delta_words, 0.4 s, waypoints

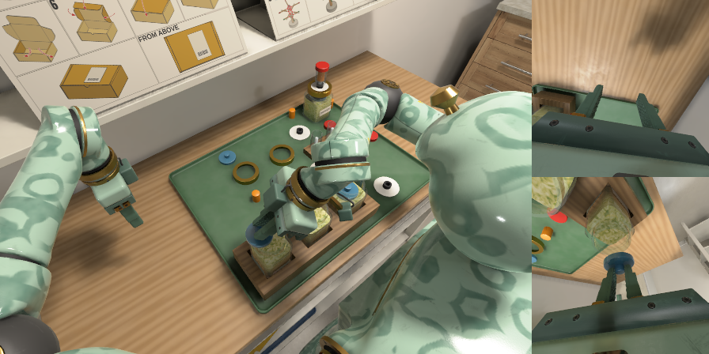R -28 475 247, -58 81 -6, 11 0 -99, 16. L -295 482 300, -1 100 -1, -59 0 81, 60. Base. Camera 662, -3 79 61, 100 4 0

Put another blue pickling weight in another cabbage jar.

R right 19 down 11 away 6 close 16 L right 0 B500500500
